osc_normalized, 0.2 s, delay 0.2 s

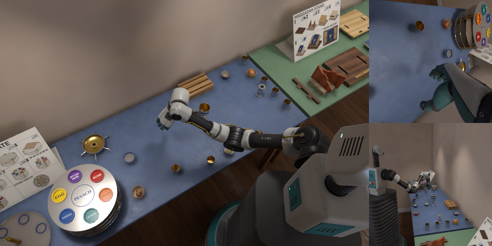R 560 -394 166, 9 -58 -81, 43 76 -49, 72, tips 15 3 124, 21 90 125, 4 90 126, -13 91 122, -28 92 108. Base. Camera 429 300 1268, 5 -52 -85, -99 -12 2

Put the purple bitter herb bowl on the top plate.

[-0.001, -0.003, 0.001, 0.004, 0.005, 0.006, -0.50, 0.000, 0.000, 0.000, 0.000, 0.000, 0.000, 0.000, 0.000, 0.000, 0.000, 0.000, 0.000, 0.000, 0.000, 0.000, -0.071, -0.244, -0.144]
